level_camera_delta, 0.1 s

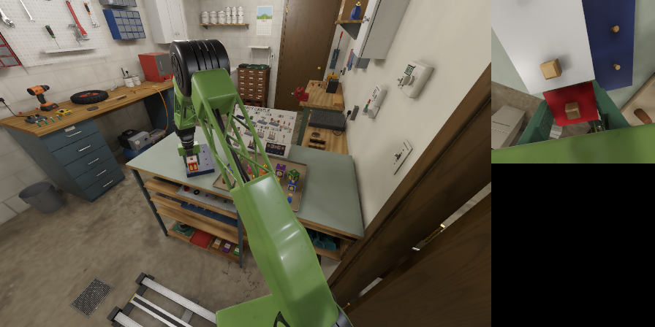R -305 630 799, 0 100 0, 95 0 32, 55. Base. Head -14 38. Camera 691, 0 61 79, 100 0 0

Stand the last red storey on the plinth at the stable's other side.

R500500500500500500513 B500500500 E500500
